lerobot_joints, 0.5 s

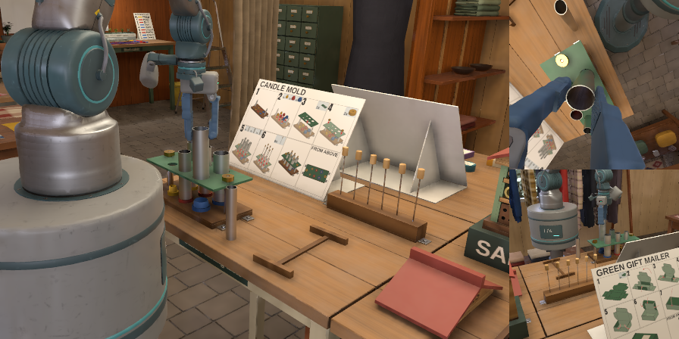R joints -51 24 126 0 30 -19, 295 329 208, -1 0 -100, -94 35 1, 39. Torso joints 283. Base. Camera 60 -791 522, 31 89 -33, 95 -32 3
{"j1.pos": -51.1, "j2.pos": 24.0, "j3.pos": 126.2, "j4.pos": 0.3, "j5.pos": 30.0, "j6.pos": -18.7, "grip.pos": 43, "t1.pos": 283.0, "forward.pos": 0.0, "left.pos": 0.0, "turn_left.pos": 0.0}

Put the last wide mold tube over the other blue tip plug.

{"j1.pos": -51.1, "j2.pos": 26.4, "j3.pos": 126.6, "j4.pos": 0.3, "j5.pos": 27.2, "j6.pos": -18.8, "grip.pos": 32, "t1.pos": 283.0, "forward.pos": 0.0, "left.pos": 0.0, "turn_left.pos": 0.0}
